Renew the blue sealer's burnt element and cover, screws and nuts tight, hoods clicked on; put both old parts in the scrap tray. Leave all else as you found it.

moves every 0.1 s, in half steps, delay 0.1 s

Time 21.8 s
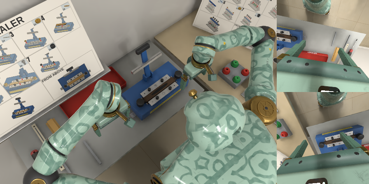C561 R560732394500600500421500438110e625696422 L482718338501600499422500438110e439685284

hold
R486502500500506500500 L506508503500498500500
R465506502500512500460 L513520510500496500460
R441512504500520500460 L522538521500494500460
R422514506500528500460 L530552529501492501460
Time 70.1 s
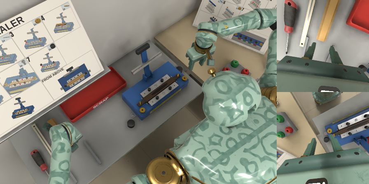C561 R567738417500600501412501453046e638680430 L432764330488598514569498573046e454708253

L406508451505510507500
L407506452505508507500
L413506454502508507500
L434504464502506507500
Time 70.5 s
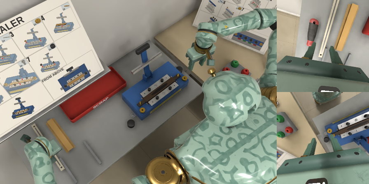C561 R567738417500600501412501453046e638680430 L412766320485597517574499568046e457707249

L455504476501504506500
L475500487500502503500
L488500495
L496500499
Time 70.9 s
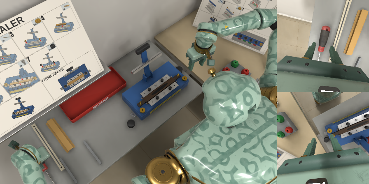C561 R567738417500600501412501453046e638680430 L404767315483597518576501565046e457707248

hold
hold
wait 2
L499512504502502501500
L498526509502504501500
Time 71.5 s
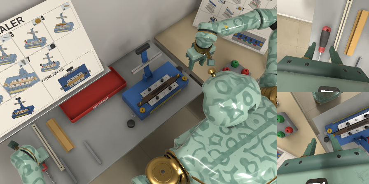C561 R567738417500600501412501453046e638680430 L403767315483597518575501566046e457707249

L495534509
L494534508500502500500
L495530506
L498524506
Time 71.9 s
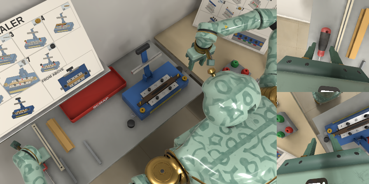C561 R567738417500600501412501453046e638680430 L402773317483597519577501564046e456708251

L497514503
L498508499
hold
L500500500
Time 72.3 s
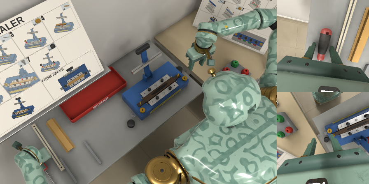C561 R567738417500600501412501453046e638680430 L402777318483597519577501564046e455709252

hold
L500498500500500500460
L501498498500500500460
L501498498500500500466
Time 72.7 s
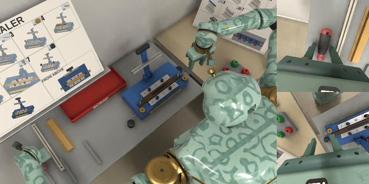C561 R567738417500600501412501453046e638680430 L402777318483597519577501564034e455709252

hold
hold
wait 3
R490486487492500509500 L504484501501502498500
R476472472485500519500 L509470502501508498500
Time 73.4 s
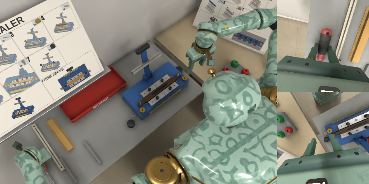C561 R567738417500600501412500453046e638680430 L402777318483597519577501564032e455709252

R460454457474500528500 L525462508503520497500
R448440444468500536500 L543462517504532493500
R440428435464500543500 L568464528505538488500
R440424432463500545500 L587466533506540487500
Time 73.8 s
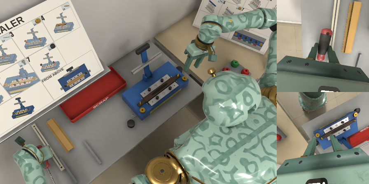C561 R557728407478596482415472455046e640683431 L408770321490597523587497550032e456708250

R441420433462500543500 L599466537507540488500
R443420437463500542500e496524507 L603466541506540489500
R449434445467500537500e496522507 L603468541506536489500e500502500
R456452453470500533500e495522506 L606470541507534488500
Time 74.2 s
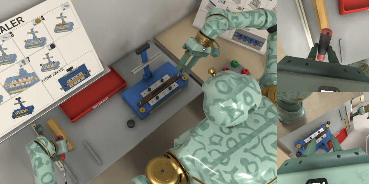C561 R545711394452578460429438467046e640688432 L429763329505596528596488523032e457706248

R462478461477500525500e492530509 L606470541507534488500
R467496468483500520500 L604466544509536489500
R473516473 L604466544510536488500
R477520478496500505500 L602464546510534488500
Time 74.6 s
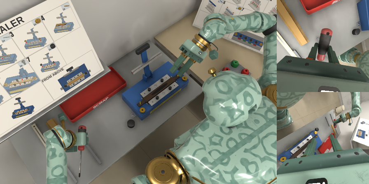C561 R537708387440563450440424477046e638692434 L450757337519593530598480498032e456706250

R483516483 L602462546513534487500
R492510491 L602462546515536489500
L601458547517536488500e478494542
L600456549517534488500e476490548
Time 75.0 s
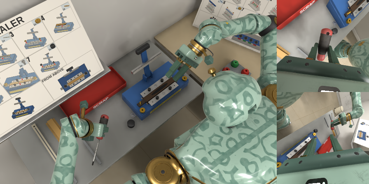C561 R534711384440562449440423477046e635694434 L471749347534588532593474472032e453707256

L600456549519532487500e478486555
L598458547519532487500e480492562
L597454549520532488500e481490564
L599454550521532487500
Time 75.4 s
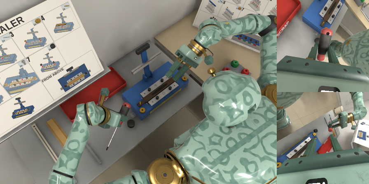C561 R534711384440562449440423477046e634694435 L491740357549581533581472448032e448704267

L599454550523530488500
R500500500 L596454551524528486500
L594454549524526486500
L590456545523524488500
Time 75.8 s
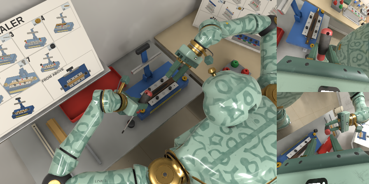C561 R534711384440562449440423477046e635694434 L511731367562571533565476428032e445703283

L573464537520520491500
L551474526516514493500e503496547
L528484516509506495500
L515492507505502497500
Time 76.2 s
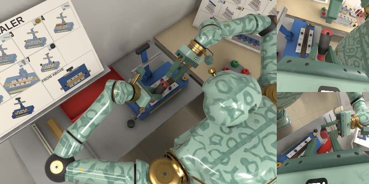C561 R534712384440562449440423477046e634694434 L524725374570563533554483418032e445703297

L506496502
hold
hold
R489506491502500501500
R477516481503498503500
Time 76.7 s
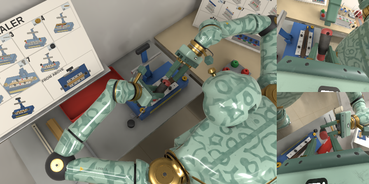C561 R534711384440562449440423477046e634694434 L525724375571562534554484417032e445703298

R468526473
R467530470
R472530474
R478524479
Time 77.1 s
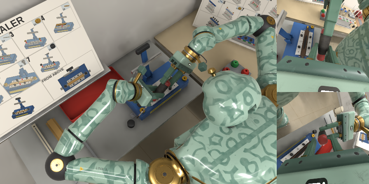C561 R528716379440562450441423475046e627695435 L525724375571562534554484417032e445703298

R486516486
R492508491
hold
hold
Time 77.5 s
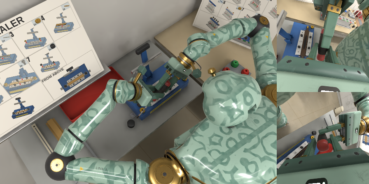C561 R525720376440562450441423476046e623696436 L525724375571562534554484417032e445703298

hold
R500498500500500500460
R500498500500500500460
R500498500500500500469
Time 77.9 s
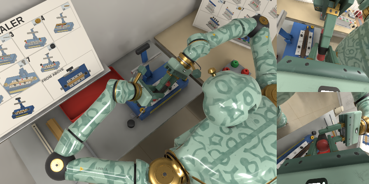C561 R524720376440562450441423476029e622696436 L525724375571562534554484417032e445703298

hold
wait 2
L503500500500500500512
hold
R501500498
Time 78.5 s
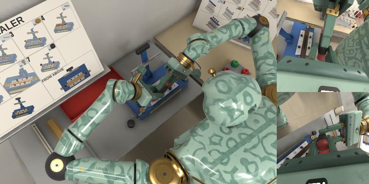C561 R524720376440562450441423476029e622696435 L525724375571562534554483417044e445703298

hold
L494494495
L482484490
L473476486500502503500
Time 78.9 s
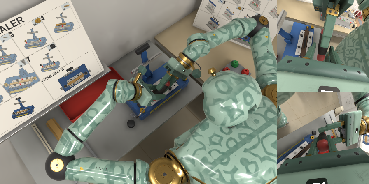C561 R524720376440562450441423476029e622696436 L525724375571562534554483417044e445703298

L470478483504506508500
L467488480509516520500
L461504475513528537500
R502498501495508493500 L454520467517538548500
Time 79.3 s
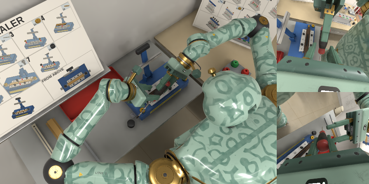C561 R524720376440562450441423476029e622696436 L519720371568566532550490414044e445701293

R501498506485520480500e500480497 L447536461518546554500
R500498510476534467500 L443546456514552556500
R499498514468546458500 L442550454510556557500
R500500516464554452500 L440546453507560555500
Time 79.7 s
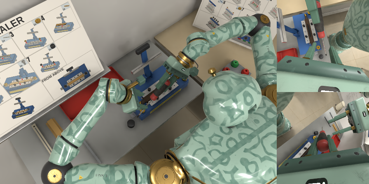C561 R524720377441565451429430492029e622692435 L508726364550584523520515403044e445697290

R502500517464558449500 L437542453504562552500
R500498516465560451500 L437540453499562551500e503476490
R499498517467560452500 L440542456493564549500e507474495
R500498518469562453500 L452542463491558542500
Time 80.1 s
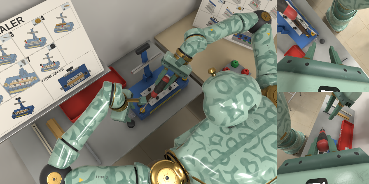C561 R524720381447573456416462539029e620687434 L495736354523597510471517406044e446694287

R502500517470564455500 L468542476490548534500
R500500516472566456500 L482536488491532524500
R500498516473566457500 L492528494495516512500
R499498517473568457500 L500518497
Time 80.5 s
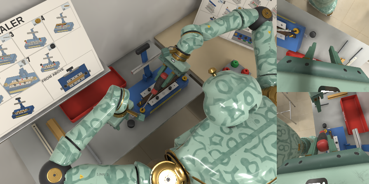C561 R524721384454580462438501578029e618680431 L488744349501600500438501421044e446691289

R500498516473568460500
R502498517477570462500e488466483
R502498517479572462500e488462480
R500498516479572462500e485466480
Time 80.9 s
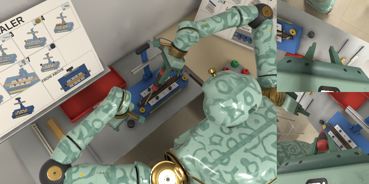C561 R524721388461586467487530595029e615674429 L487747349500600500437500423044e446692290

R500498516481574463500
R500498518484574466500
R502500517486576467500
R502498517487576469500
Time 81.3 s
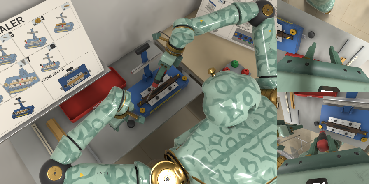C561 R524720392469591474545538581029e612667425 L487746349500600500437500423044e446692290

R502498517487578469500
R502498517489578470500
R499498517492578472500
R499498517493580474500
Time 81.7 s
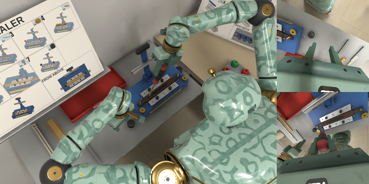C561 R524720396477595480588529538029e608662420 L487746349500600500437500423044e446692290

R502500517495580475500
R502500517496580476500e480472471
R502498517498582477500
R500498516501582480500
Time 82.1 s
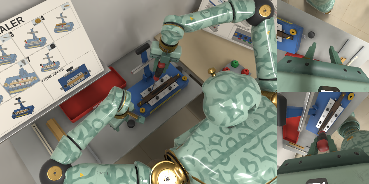C561 R524721399485598487598512482029e604657415 L487746349500600500437500423044e446692290

R499500517502582481500
R499498517503582484500
R499498517504582485500
R500498516506576487500
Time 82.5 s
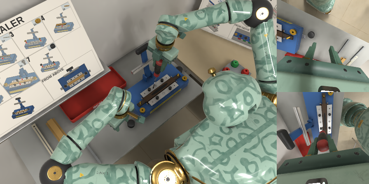C561 R524721403493600494571501429029e599653409 L487747349500600500437500423044e446692290

R500500513506562489500
R500500510505544494500
R501500506503526497500
R502498501501512498500
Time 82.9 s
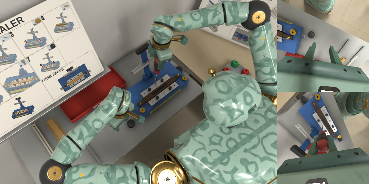C561 R524721406499600500532500405029e595650404 L487746349500600500437500423044e446692290

hold
hold
hold
R503500500497498500500
